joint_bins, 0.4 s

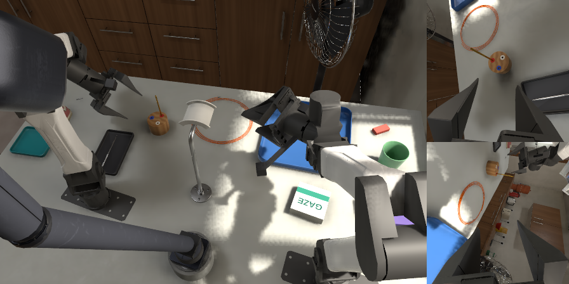R joints 24 -18 149 -22 55 56, 314 -45 151, 47 84 -28, -22 41 89, 75. L joints -31 3 119 62 54 34, 315 314 97, 27 -53 -81, -85 26 -45, 75. Camera -200 -185 785, 54 27 -80, 36 -93 -7

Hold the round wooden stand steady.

164 188 81 110 116 52 255 133 171 101 158 128 150 255
